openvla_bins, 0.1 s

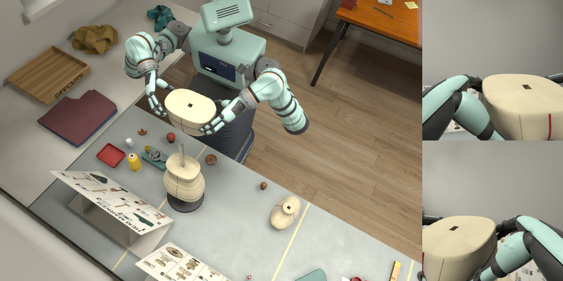R -121 -114 928, 74 60 31, -40 76 -51, 77, tips 11 -6 104, 17 85 105, 3 81 106. L -8 -75 907, -77 9 63, 33 -79 52, 81, tips 12 14 101, 16 -97 99, 4 -95 102. Base. Camera 1263, 3 -53 -85

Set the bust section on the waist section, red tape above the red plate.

121 140 124 128 128 128 195 128 128 128 128 128 128 128 128 128 121 140 124 128 128 128 255 128 128 128 129 129 129 128 129 129 128 128 128
